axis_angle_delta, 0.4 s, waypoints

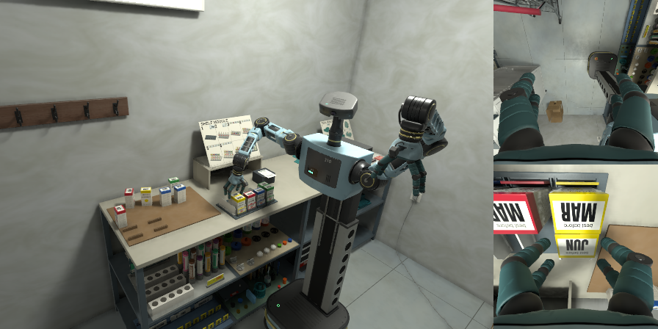R 304 -428 113, 2 -18 -98, 100 7 0, 70, tips 18 -44 131, 19 43 131, -19 42 131, -19 -43 131. L 342 438 581, 0 0 -100, 0 -100 0, 112, tips 19 66 131, 19 -66 131, -19 -66 131, -19 66 131. Base. Camera 1222 786 969, -58 -71 -40, -79 61 6

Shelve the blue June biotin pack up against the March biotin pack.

right position: -0.9 -2.0 4.1; rotation: -0.04 0.00 -1.00 14.1; gripper: 7.0; thumb: 0.0 0.0 0.0; index: 0.0 0.0 0.0; middle: 0.0 0.0 0.0; ring: 0.0 0.1 0.0
left position: 0.0 0.0 0.0; rotation: -0.02 1.00 -0.03 0.1
base: 0.0 0.0 0.0
